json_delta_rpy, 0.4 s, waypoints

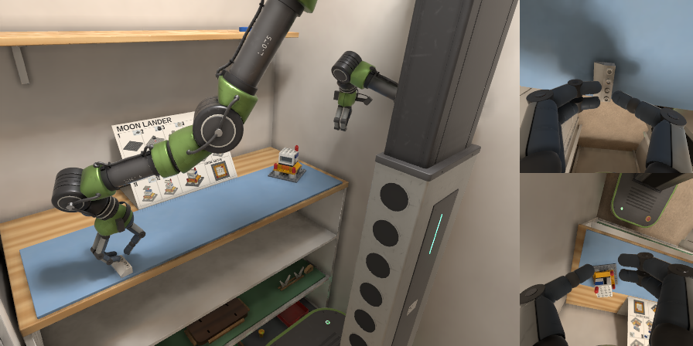R 287 -234 255, 0 0 -100, -40 92 0, 30, tips 0 -24 129, 12 23 130, -12 23 130. L 339 566 48, 0 0 -100, 8 -100 0, 13, tips 0 16 130, 12 -15 131, -12 -15 130. Base. Camera -396 727 626, 69 -58 -44, -63 -77 3

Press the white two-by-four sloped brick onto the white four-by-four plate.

{"right": {"position": {"x": 0.1, "y": -0.2, "z": 0.0}, "thumb": {"thumb_x": 0.0, "thumb_y": -0.5, "thumb_z": -0.2}, "index": {"index_x": 0.0, "index_y": -0.1, "index_z": 0.1}, "middle": {"middle_x": 0.0, "middle_y": -0.1, "middle_z": 0.1}}, "left": {"position": {"x": 0.3, "y": 0.2, "z": -17.6}, "rotation": {"roll": -0.2, "pitch": 0.5, "yaw": 0.0}, "thumb": {"thumb_x": 0.0, "thumb_y": 0.2, "thumb_z": 0.1}, "index": {"index_x": 0.0, "index_y": 0.3, "index_z": 0.1}, "middle": {"middle_x": 0.0, "middle_y": -0.2, "middle_z": 0.4}}, "base": {"forward": 0.0, "left": 0.1, "turn_left": 0.0}}
